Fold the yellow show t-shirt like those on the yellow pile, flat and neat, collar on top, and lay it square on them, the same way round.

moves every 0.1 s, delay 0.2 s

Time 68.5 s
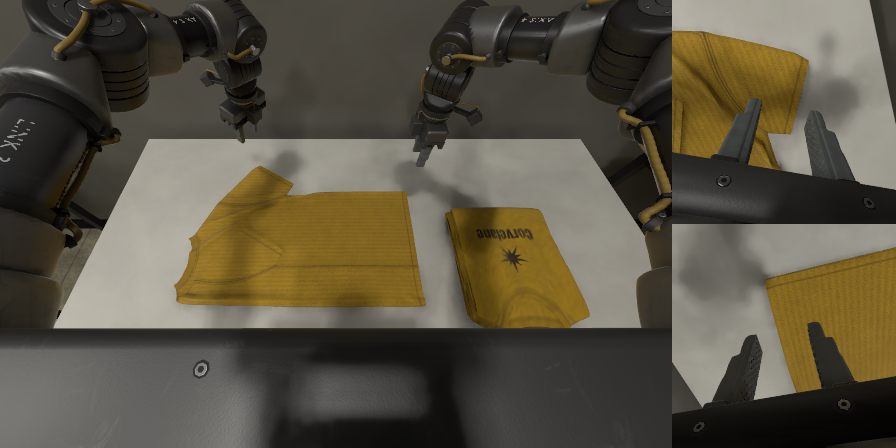C560 R554629375500600500500500400043e588538329 L437627395478597514554500584040e427542333 E500560

R500522500e500522500 L500523500e500522500
R500522500e500522500 L500522500e500522500
R500522500e500523500 L500522500e499522500
R500523499e500524500 L500523499e499523500
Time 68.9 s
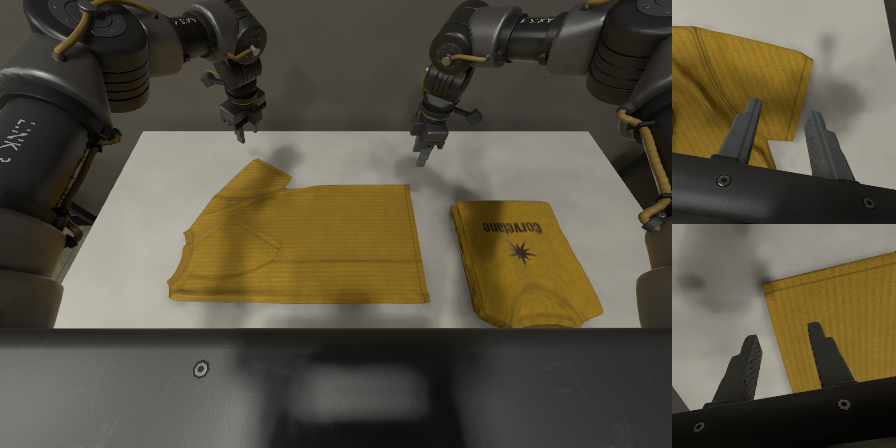C560 R554629375500600500500500400043e588538329 L437627395478597514554500584040e428542333 E500560

R500523499e501523500 L500523500e499523500
R500521500e500521500 L500520500e499521500
R500518500e500519500 L500518500e499519500
R500514500e500516499 L500514500e499516500
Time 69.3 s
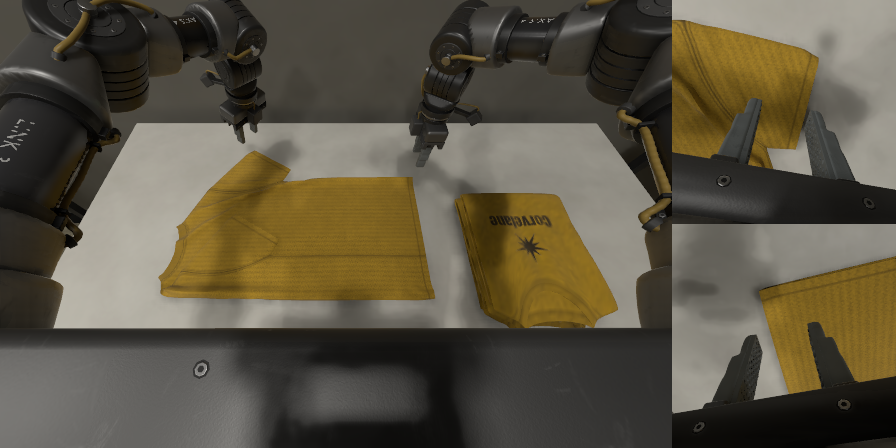C560 R554629375500600500500500400043e588538329 L437627395478597514554500584040e427543333 E500560

R500508500e501510499 L500508500e499510500
hold
hold
hold
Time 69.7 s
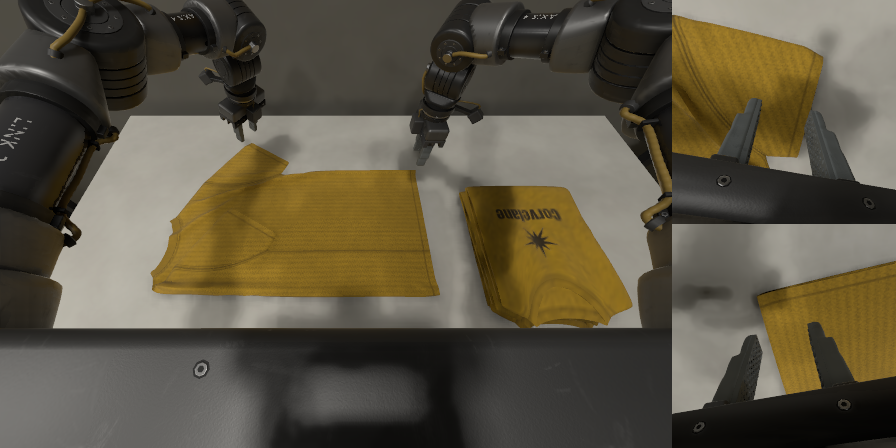C560 R554627375500600500500500400043e588535329 L437625395478597514554500584040e427540332 E500560

hold
L500501500
R500502500 L500503500
R500508500 L500509502
